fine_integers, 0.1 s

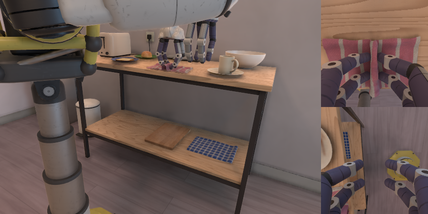R 631 -55 1020, 0 0 -100, -85 -53 0, 56, tips 30 -41 235, 29 41 234, -29 41 235, -29 -41 234. L 683 285 924, 1 0 -100, 52 -86 1, 12, tips 29 16 234, 29 -21 234, -29 -22 234, -29 22 234. Camera 6 -818 1140, 45 82 -36, 88 -48 3
63051,-5455,101997,27405,-15265,23,5599,2973,-4075,23457,2948,4085,23432,-2948,4071,23473,-2948,-4063,23443,68297,28488,92444,30208,8417,61,1223,2949,1647,23435,2948,-2135,23389,-2948,-2181,23386,-2948,2204,23399

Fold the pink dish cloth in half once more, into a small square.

63072,-5426,101981,27404,-15261,19,5599,2974,-4159,23445,2948,4132,23480,-2948,4088,23492,-2948,-4098,23437,68289,28526,92097,30215,8449,18,576,2949,1197,23492,2948,-1864,23491,-2948,-1883,23484,-2948,2567,23502
